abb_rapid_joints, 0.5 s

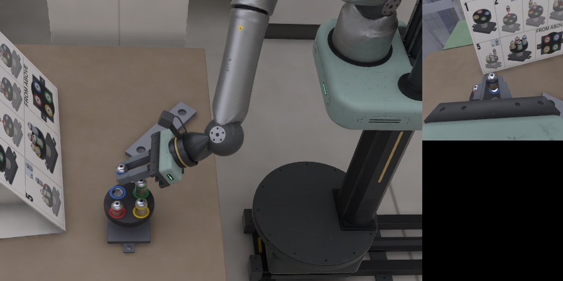R joints -24 56 36 89 -112 60 -54, 624 425 140, 85 -1 -53, -5 -100 -6, 23. Torso joints 582. Camera 614 1301 1273, -11 -64 -76, -99 7 9
MoveAbsJ [-23.6,55.7,36.1,88.6,-112.2,59.5,-54.0], vmax, fine, tool0;
g_MoveTo 22.9;
Set_torso [582.0];

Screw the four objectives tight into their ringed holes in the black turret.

MoveAbsJ [-25.5,58.8,34.0,86.1,-114.6,61.2,-55.2], vmax, fine, tool0;
g_MoveTo 13.9;
